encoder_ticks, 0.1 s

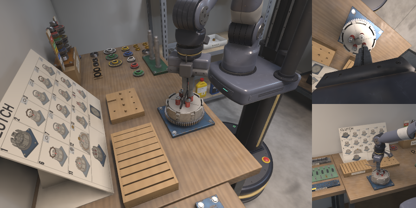R joints -30 26 93 0 61 159, 418 209 1008, 0 1 -100, -77 64 0, 4. Torso joints 525. Base. Camera 635 631 1344, -20 -75 -63, -95 31 -8
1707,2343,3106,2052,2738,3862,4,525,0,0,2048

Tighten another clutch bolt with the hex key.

1707,2331,3093,2052,2766,3560,0,525,0,0,2048
